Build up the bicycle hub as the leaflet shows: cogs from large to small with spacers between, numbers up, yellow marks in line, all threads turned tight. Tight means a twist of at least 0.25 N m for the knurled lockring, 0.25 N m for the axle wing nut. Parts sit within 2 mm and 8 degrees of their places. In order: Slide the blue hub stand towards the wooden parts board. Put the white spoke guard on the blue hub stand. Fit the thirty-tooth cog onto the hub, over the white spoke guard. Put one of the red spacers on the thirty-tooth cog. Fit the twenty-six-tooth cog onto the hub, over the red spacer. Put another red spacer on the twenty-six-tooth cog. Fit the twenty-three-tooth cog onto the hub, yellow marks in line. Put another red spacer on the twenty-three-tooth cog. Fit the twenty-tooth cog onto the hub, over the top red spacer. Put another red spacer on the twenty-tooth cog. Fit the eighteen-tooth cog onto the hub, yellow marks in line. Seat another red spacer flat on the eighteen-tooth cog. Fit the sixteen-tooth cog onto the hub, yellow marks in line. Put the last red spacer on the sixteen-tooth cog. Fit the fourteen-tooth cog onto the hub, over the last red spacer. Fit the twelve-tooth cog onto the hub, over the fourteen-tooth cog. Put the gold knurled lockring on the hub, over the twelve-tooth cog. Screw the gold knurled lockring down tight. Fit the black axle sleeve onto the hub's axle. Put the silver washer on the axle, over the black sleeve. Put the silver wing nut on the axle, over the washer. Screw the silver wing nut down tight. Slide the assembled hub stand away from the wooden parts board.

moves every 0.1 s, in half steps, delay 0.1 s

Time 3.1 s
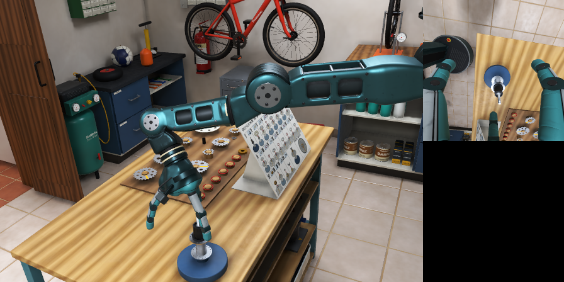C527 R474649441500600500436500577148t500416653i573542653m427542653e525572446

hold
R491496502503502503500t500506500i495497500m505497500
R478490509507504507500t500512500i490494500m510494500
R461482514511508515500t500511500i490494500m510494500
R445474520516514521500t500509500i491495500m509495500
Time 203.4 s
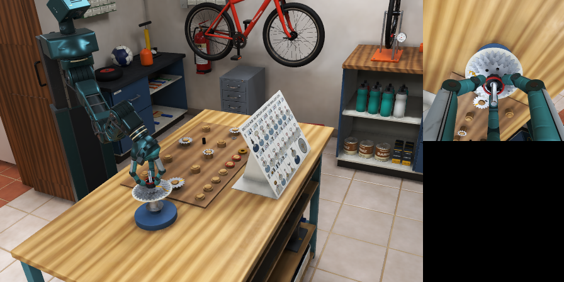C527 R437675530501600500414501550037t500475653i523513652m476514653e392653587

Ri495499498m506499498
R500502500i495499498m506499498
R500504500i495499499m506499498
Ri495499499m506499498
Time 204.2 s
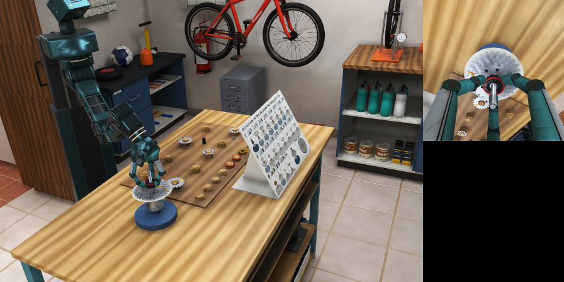C527 R437676530502600500414502550037t500475653i523513652m476514652e392654587

R500504500i495499499m507499498
R500508500i495499499m507499498
R500510500i495499498m506499498
R500508500499500498500i494499498m506499498
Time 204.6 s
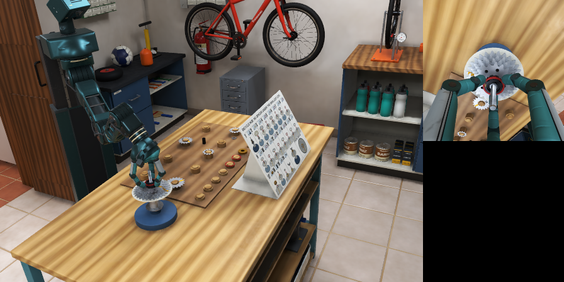C527 R437677530502600500414502550036t500475653i523513652m476514653e392654587

Ri495499498m506499498
Ri495499499m506499498
Ri495499498m506499498
Ri495499498m506499498
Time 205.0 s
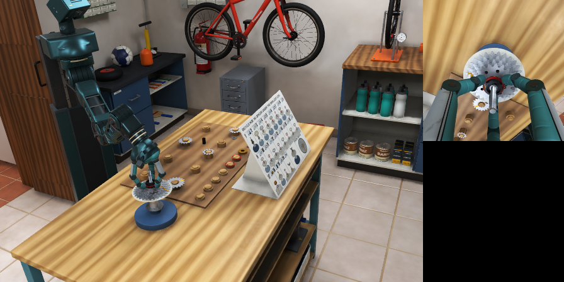C527 R437678530503600500414502550036t500475653i523513652m476514653e392655588

Rt500502499i496499499m505499499
Rt500501500i499500500m502500500
Rt500499500i501500500m499500500
Rt500499500i501501500m499501500
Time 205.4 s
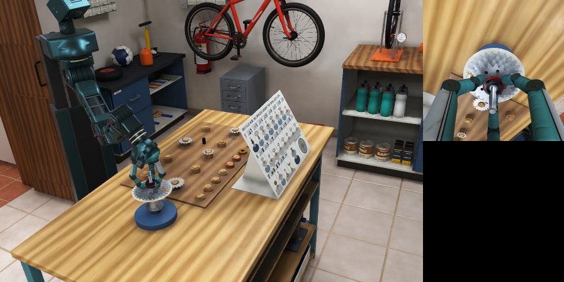C527 R437678530503600500414502550037t500474653i523513652m476514653e392655588

R500502500500498500500t500498500i502501500m498501500
Rt500497500i502501500m498501500
Rt500496500i504502500m496503500
Ri505503500m495503500
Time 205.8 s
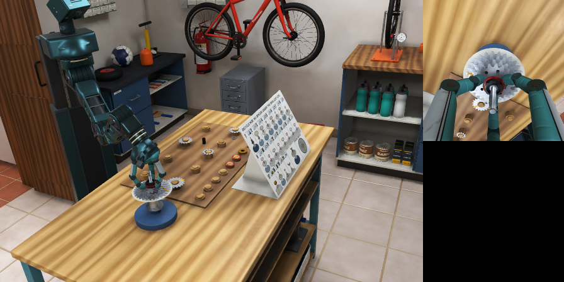C527 R437678530503600500413502550041t500472653i525514652m475515652e392655588

Rm495503500
Ri504502500
R500500500
R500496500t500496500i505503501m496503501
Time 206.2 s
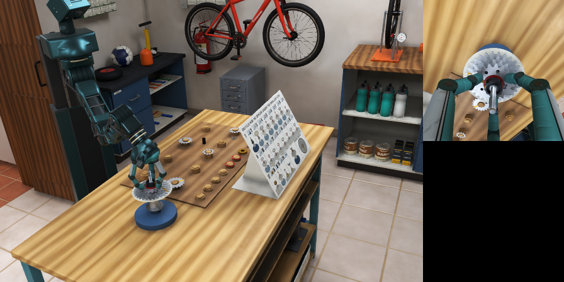C527 R437678530502600500413502550049t500469653i529517652m470517652e392655588

R500480500499500503500t500490500i510506501m490506500
R500458500500500504500t500486500i512507501m488507500
R501436502t500484500i512507500m488507500
R502424504501498502500i507504500m493504500
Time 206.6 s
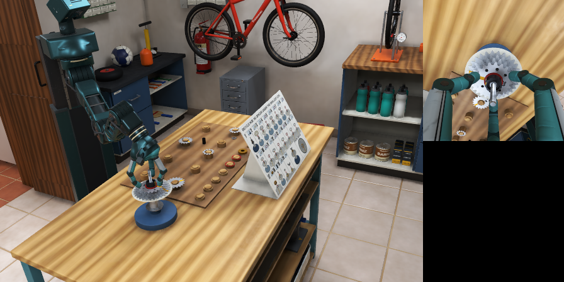C527 R437674530501600500413501550068t500460653i537522653m462522653e393652587

R502430517501492502500
R503448535500488500500
R503476548500484500500
R505502556500480500500
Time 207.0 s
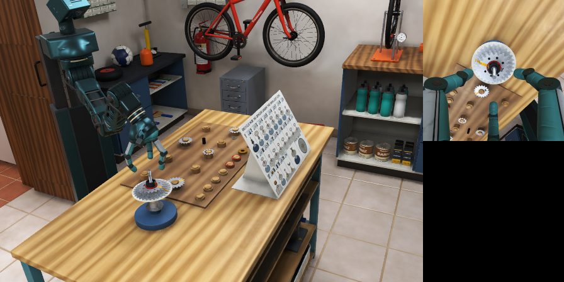C527 R437659534500600500411500545085t500449653i544525653m455526653e395645585

R505528570501472502500
R507546582503466501500
R510556583503466501500
R512560578500464500500
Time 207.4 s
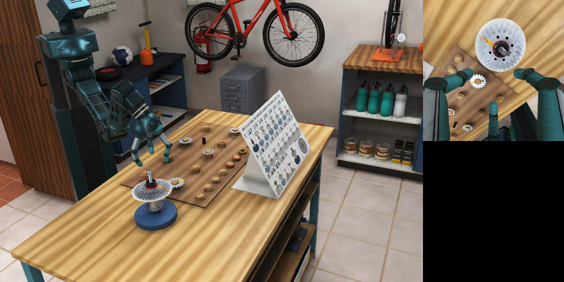C527 R438664549500600500404500527086t500449653i544525653m455526653e396655590

R515562567500464500500
R520562559503464501500
R525560550503464501500
R530562543503464501500
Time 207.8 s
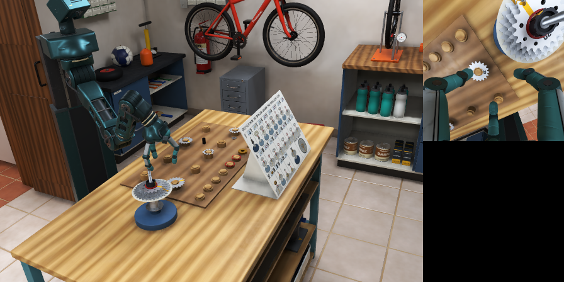C527 R442677564500600499400500500086t500449653i544525653m455526653e396668599

R532562535502466499500
R532562530500466500500
R526560523500474500500
R516556514502484499500
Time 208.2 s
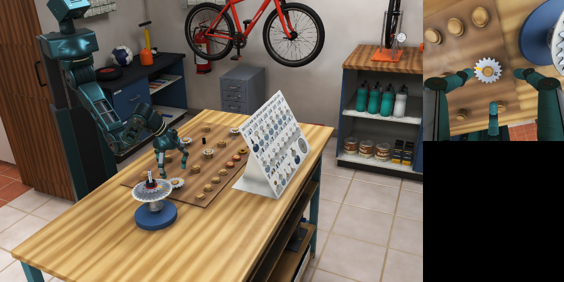C527 R448690572500600500403500474086t500449653i544525653m455526653e397674606

R507534505
hold
hold
hold
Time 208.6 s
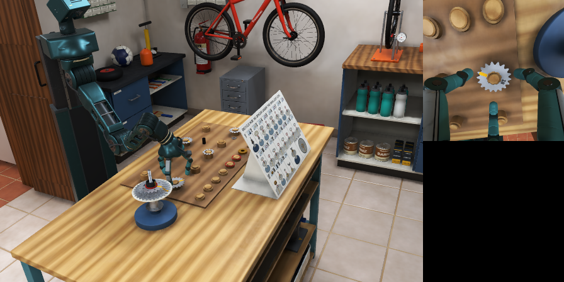C527 R451698574500600500406500467086t500449653i544525653m455526653e396676608

hold
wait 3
R499516498498502501500
R499532498498504501500
R500536500500504500500
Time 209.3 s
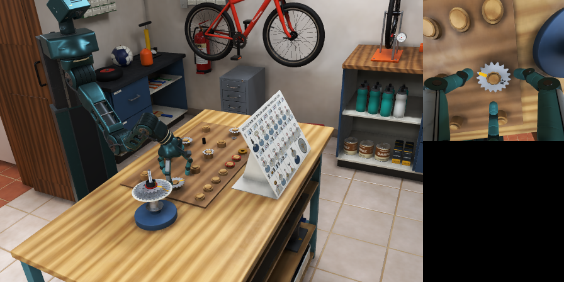C527 R451699573500600500405500468086t500449653i544525653m455526653e396677608

R500530500
R500518500
hold
R500500500
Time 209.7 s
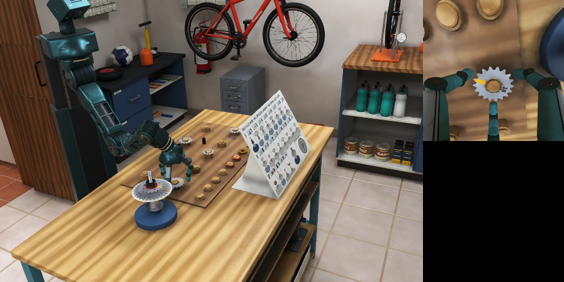C527 R451706573500600500405500469086t500449653i544525653m455526653e394679610

hold
Rt500503500i498499500m502499500
Rt500508500i493496500m507496500
R500500500500498500500t500501500i498499500m502499500
Rt500504499i494497499m506497499
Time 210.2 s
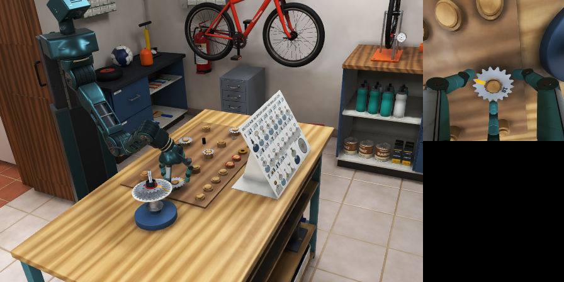C527 R451706573500600500405500469077t500454653i541523653m459524653e394679610

R500500500500498500500t500504500i497498500m503498500
Rt500505500i496497500m504497500
Rt500501500i499500500m501500500
Rt500503499i495497499m505497499
hold
Rt500504499m506497499
Ri495497499
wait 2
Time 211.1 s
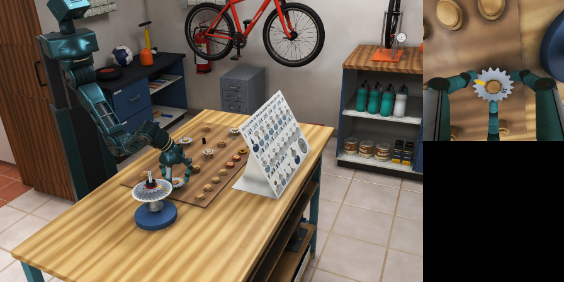C527 R451706573500600500405500468071t500456652i538522652m462522652e394679610

R500498500
R499496498
R499488498
R499478498
R500458496500502500500
R500436491500504500500
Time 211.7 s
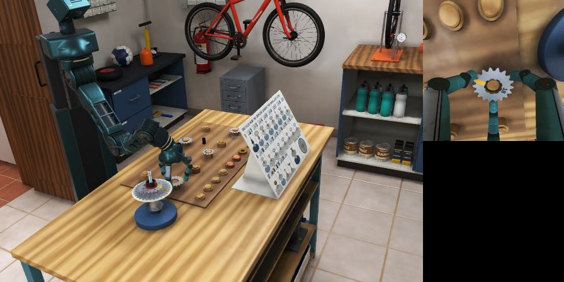C527 R450703573500600500405500468071t500456652i537522652m462522652e395678609

R497420477500512500500
R495410462500518500500
R493408454500522500500
R490410451500524500500
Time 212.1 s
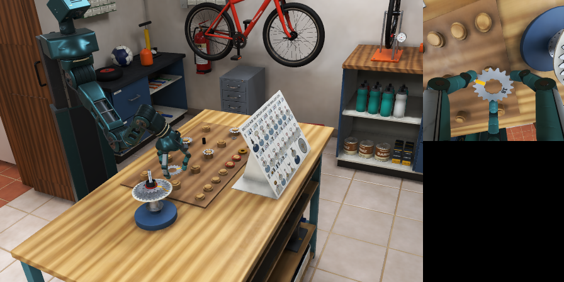C527 R450687568500600500403500476071t500456652i537522652m462522652e398670603

R487414446500526500500
R485420442500528500500
R481434435500532500500
R479452430500534500500
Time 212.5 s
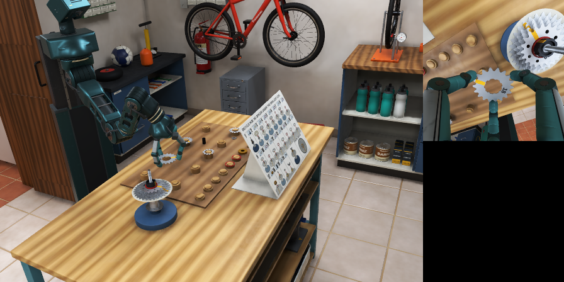C527 R448669557500600500400500495071t500456652i537522652m462522652e400656594

R475468427498534501500
R473478428497534499500
R470488430497534499500
R469494437500532500500
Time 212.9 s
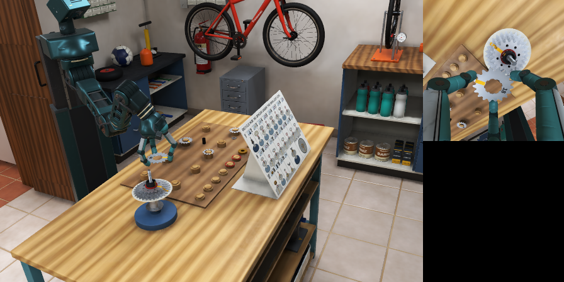C527 R442661541500600500402500521071t500456652i537522652m462522652e397646587

R475498452500524500500
R484498470497514499500
R493500488497506499500
R498498496498502501500
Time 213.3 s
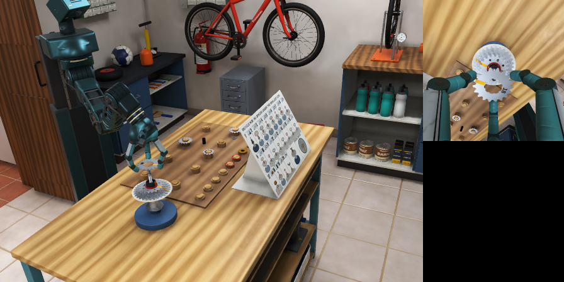C527 R437660531500600500408500538071t500456652i537522652m462522652e394642583

hold
Ri495498499
R500504500i495498499
R500524500i495499499
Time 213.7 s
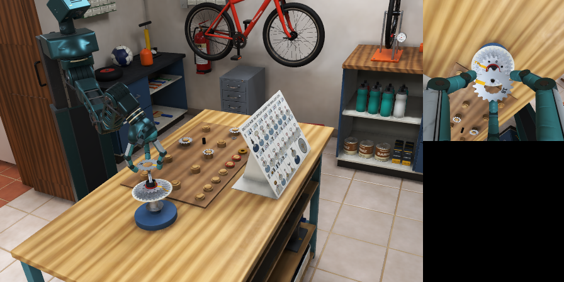C527 R437660530500600500408500539071t500456652i537522652m462522652e394641583

R501544502i495499499
R501552502i495499499
R500548500i495499499
R500542500i495499499
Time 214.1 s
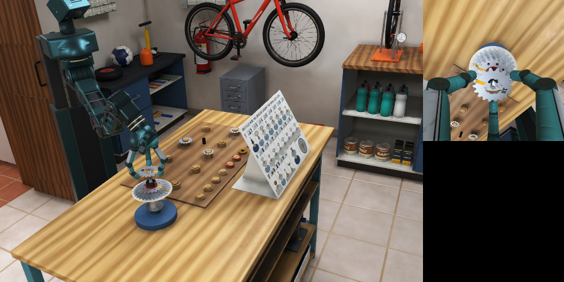C527 R437668530500600500408500539071t500456652i537522652m462522652e393647584

R500536500502500499500i495499499
R500522500i495499500
Ri495499500
R500502500i495499500
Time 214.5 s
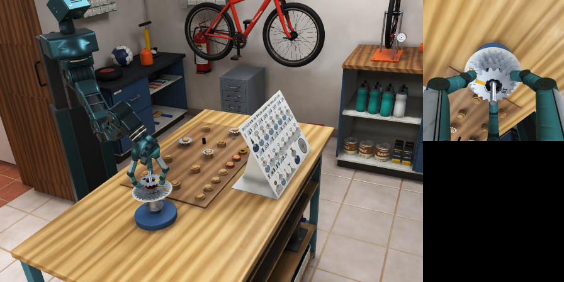C527 R437675530500600501408500539071t500456652i537522652m462522652e392651586

R500500500i495499499
Ri495499499
Ri495499499
Ri495499499
Ri495499499
Ri495499499
Ri495499499
Ri495499499
Ri495499499
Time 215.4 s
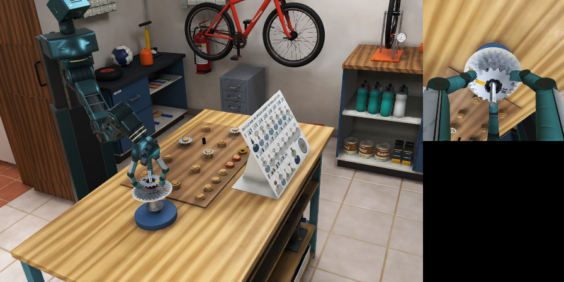C527 R437675530500600500408500539071t500456652i537522652m462522652e392651586

Ri495499500
Ri495499500
Ri495499500
R500502500i495499499
R500504500i495499499
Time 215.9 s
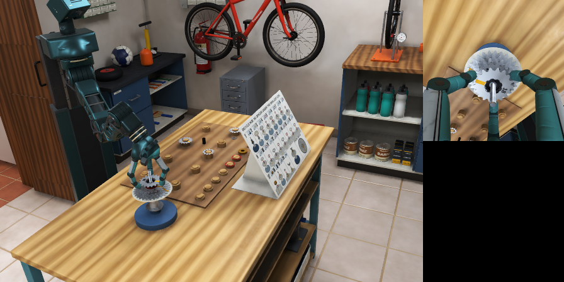C527 R437675530500600500408500539071t500456652i537522653m462522652e392651586

Rt500503500i495499499
R500502500i495499499
R500502500i495499499
Ri495499499
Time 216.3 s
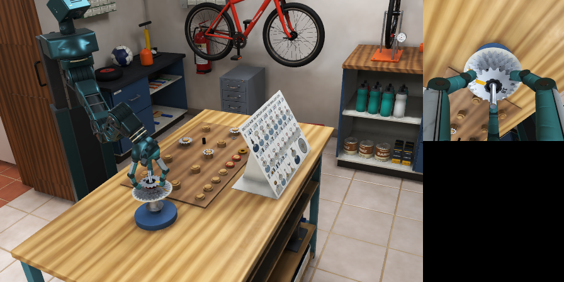C527 R437676530500600500408500539071t500456653i537522652m462522652e392652586

Ri495499499
Ri495499499
Ri495499499
Ri495499499
R500504500i495499499
R498508501i495499499
R498508501i495499499
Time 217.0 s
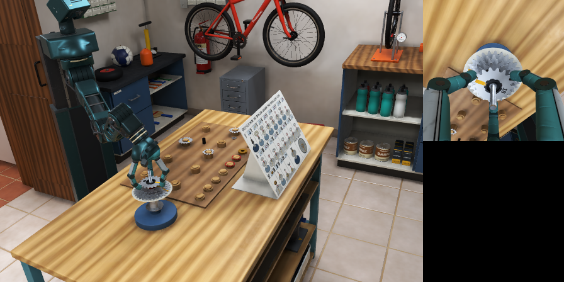C527 R437677530500600500408500539071t500456653i537521652m462522652e392652586

R500506500498502501500i495499500
Ri495500500
R501500502500500500500i495500500
Ri495499499
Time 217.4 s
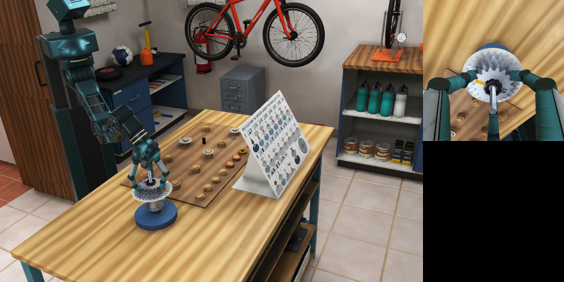C527 R437678530500600500408500540071t500456653i537522652m462522652e392653587

Ri495499499
Rt500502499i496499499m504498499
Rt500501500i499500500m501499500
R500500500t500499500i501500500m499500500
R500500500500498500500t500499500i501501500m499501500
Rt500498500i502501500m498501500
Rt500497500i502501500m498501500
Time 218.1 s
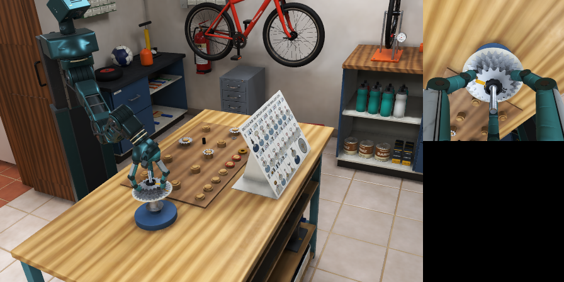C527 R437678530500600500408500539074t500455653i538522652m461523652e392653587

Rt500496500i504503500m497502500
hold
hold
hold
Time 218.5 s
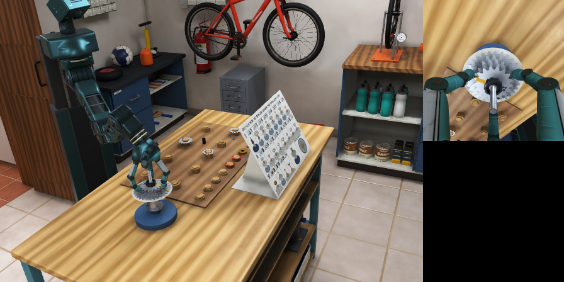C527 R437678530500600500408500539079t500452653i541524652m459524652e392653587

hold
R498478501t500503500i498499500m502499500
R500452500t500509500i493496500m507496500
R500428500t500512500i490494500m510494500
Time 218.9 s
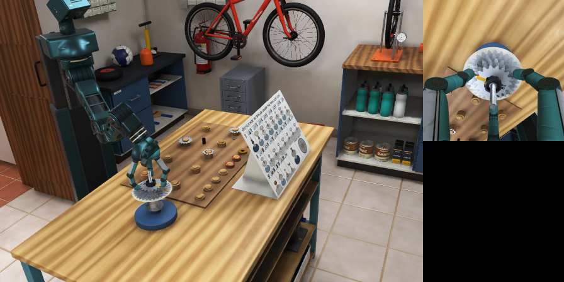C527 R437675530500600500408500539080t500452653i542524652m458524652e392652586

R503420501t500512500i490494500m510494500
R516432509500498500500t500501500i497498500m503498500
R533452519500496500500t500508498i491495498m509495498
R546478527500494500500t500503500i498499500m502499500
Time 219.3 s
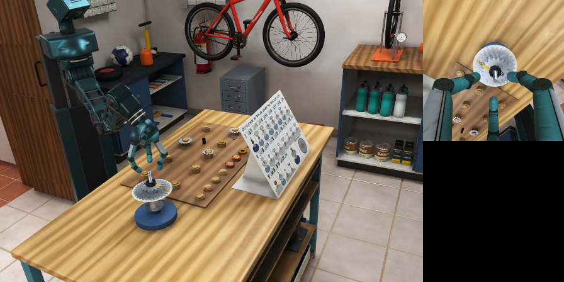C527 R439660531500600500407500538059t500462653i533519652m467519652e394642584

R556498533500494500500t500505500i496498500m504498500
R570516547500494500500t500507499i491495498m509495498
R580524557500492500500t500501500i499499500m501499500
R584532564500492500500t500505498i494496498m506496498
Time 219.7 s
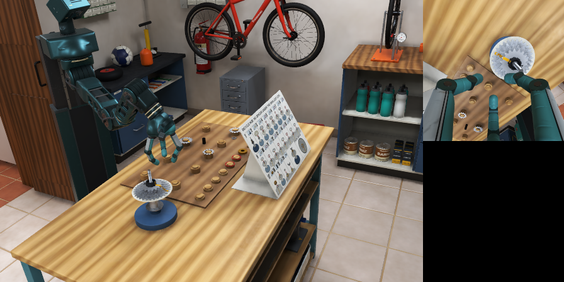C527 R452660540500600500406500533042t500470652i525515651m475515651e402640588

R581538568500492500500t500497501i503502501m496502501
R578540570500490500500m497502501
R574542571500490500500
R571540573499492498500i502501501
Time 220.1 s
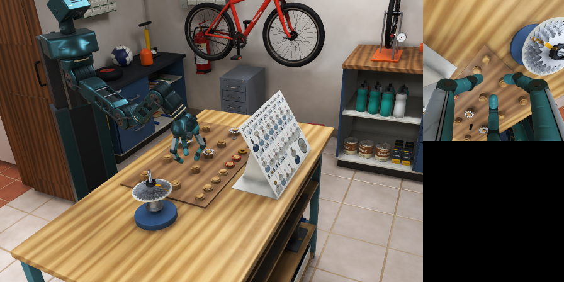C527 R470668555499600500404499527046t500469652i527515652m473516652e411644597

R568540577499492498500
R567540580500492500500
R564542582500492500500
R560540583502492499500
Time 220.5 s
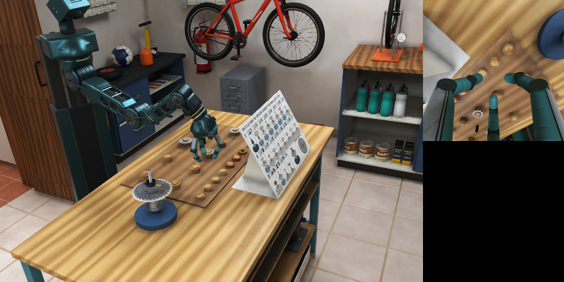C527 R485677572499600500402499521048t500468652i528516652m472516652e418648608

R557540585501492497500
R553538587499490498500
R549540592500490500500
R547540593500492500500
